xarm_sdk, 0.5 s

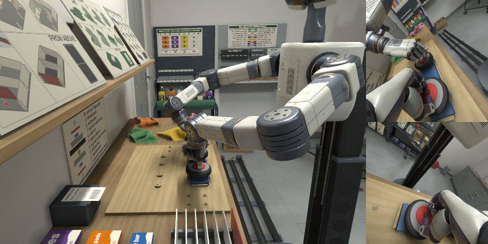R 467 -80 67, 0 1 -100, -93 37 0, 10, tips 18 29 107, 18 64 108, 6 43 74, -10 40 66, -22 39 60. L 477 66 66, 0 1 -100, -9 100 1, 10, tips 18 -30 106, 18 -65 108, 6 -44 74, -10 -41 66, -21 -39 59. Base. Camera 550 966 522, -2 -96 -29, -100 3 -2
right.set_servo_cartesian([467.3, -79.7, 67.1, 179.7, 0.7, -111.4])
right.set_gripper_position(88)
right.move_thumb(17.6, 29.0, 106.5)
right.move_index(17.5, 64.5, 107.8)
right.move_middle(6.1, 43.3, 74.3)
right.move_ring(-9.9, 40.3, 66.1)
right.move_little(-21.5, 39.0, 59.7)
left.set_servo_cartesian([476.5, 66.3, 66.3, 179.6, -0.1, -174.9])
left.set_gripper_position(84)
left.move_thumb(18.0, -29.6, 106.4)
left.move_index(17.9, -64.7, 107.9)
left.move_middle(6.4, -43.6, 74.3)
left.move_ring(-10.0, -40.5, 66.4)
left.move_little(-21.5, -39.3, 59.3)
base.move(0.0, 0.0, 0.0)

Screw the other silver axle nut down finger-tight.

right.set_servo_cartesian([465.5, -81.2, 66.1, 179.9, 0.1, -59.1])
right.set_gripper_position(21)
right.move_thumb(17.7, 32.1, 106.6)
right.move_index(18.5, 57.2, 108.0)
right.move_middle(6.0, 43.2, 74.4)
right.move_ring(-10.0, 40.3, 66.0)
right.move_little(-21.3, 39.0, 59.7)
left.set_servo_cartesian([476.1, 67.1, 66.8, 180.1, 0.1, -124.9])
left.set_gripper_position(18)
left.move_thumb(17.5, -32.2, 106.5)
left.move_index(18.4, -57.4, 108.0)
left.move_middle(5.7, -43.1, 74.0)
left.move_ring(-10.0, -40.6, 66.5)
left.move_little(-21.2, -39.4, 59.2)
base.move(0.0, -0.2, 0.0)
